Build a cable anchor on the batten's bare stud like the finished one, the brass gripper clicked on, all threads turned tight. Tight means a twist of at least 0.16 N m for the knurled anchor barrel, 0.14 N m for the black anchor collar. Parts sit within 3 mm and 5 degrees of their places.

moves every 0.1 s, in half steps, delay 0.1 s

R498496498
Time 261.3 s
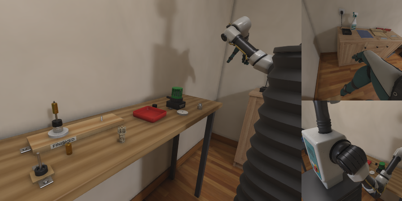C517 R629501480491591540597498524096t515488623i521606624m504606625r487607622l472604602e634509399

Rm500498500
Ri498500500m500481499r500489501l500498501
Ri496500500m500456485r500458494l502476507
Ri495500500m502444462r502436467l506446496
Rm502458456r503448447l507438468
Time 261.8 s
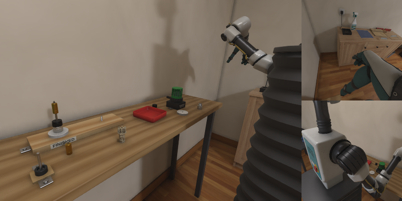C517 R629501480491591539597499524081t515488623i517606624m504562610r488564614l474578609e633509399

Ri498500500m502481468r502475456l504461454
Rl502488462
Rm500499494
Rm500500495r500501495l501501494
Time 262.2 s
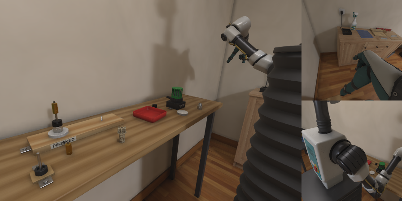C517 R628501480491591539597499524072t515488623i516605624m506543577r490539570l479539561e633509399

B499503503
Rl500500499 B498510512
R498496494 B495519523
B492529535
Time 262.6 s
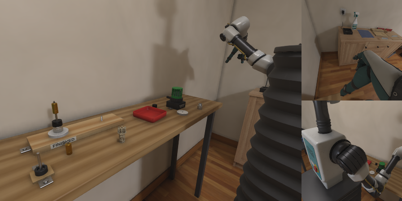C517 R622502478490592539596499528072t515488623i516605624m506543574r490540567l479539560e628509396

B489537544
B487545553
B485549559
B484553564
